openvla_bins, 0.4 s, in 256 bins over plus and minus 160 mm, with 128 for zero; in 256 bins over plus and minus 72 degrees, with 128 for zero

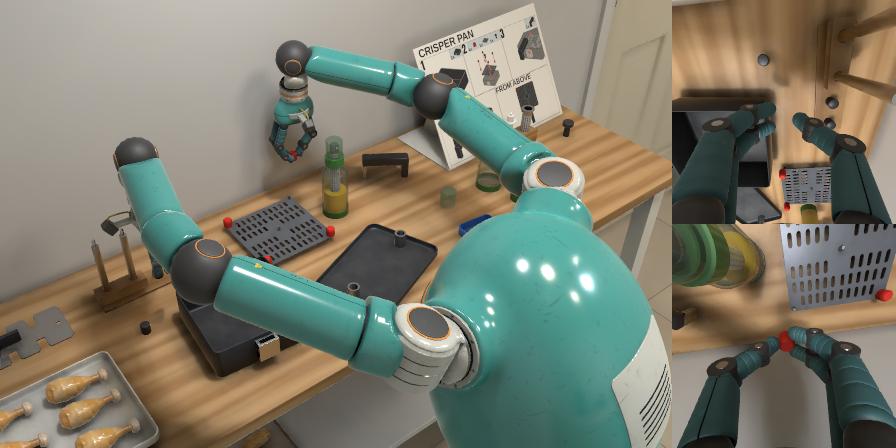R -93 -159 1693, -4 73 68, -86 32 -39, 9, tips 0 -13 145, 12 13 146, -12 13 147. L -331 73 1431, 2 78 62, -48 -54 69, 18, tips 0 18 146, 12 -17 146, -12 -17 146. Base. Camera 1068, -2 -78 -63

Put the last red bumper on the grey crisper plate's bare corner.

119 171 149 128 130 129 0 128 128 128 128 128 128 128 128 128 128 128 128 128 128 128 36 128 128 128 128 128 128 128 128 128 128 128 128
